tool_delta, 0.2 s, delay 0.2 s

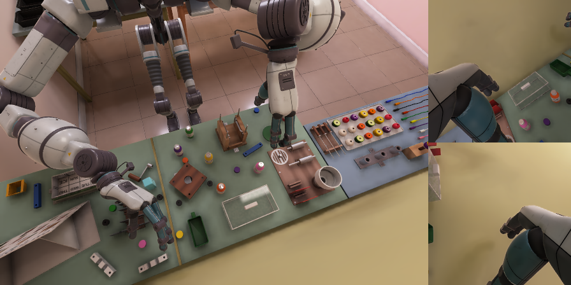R -177 577 -10, 23 48 -85, 83 -55 -9, 119, tips 21 -14 152, 30 130 154, 6 130 154. L 153 467 285, 0 100 0, -27 0 96, 119, tips 22 14 152, 30 -130 154, 6 -130 154. Base. Camera 767, 0 91 42, 100 0 0

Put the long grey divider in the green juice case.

R517459521536528536500t500500500i500500500m500500500 L500500500
